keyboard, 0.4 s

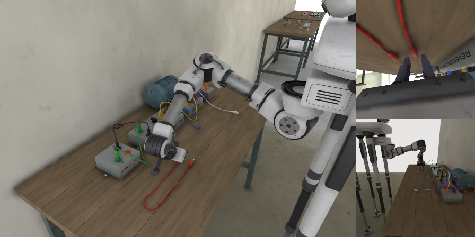R 3 614 726, 30 71 63, -90 0 43, 26. Base. Camera 646, 0 52 86, 100 0 0

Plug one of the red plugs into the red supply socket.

> d1 f13 w2 x5
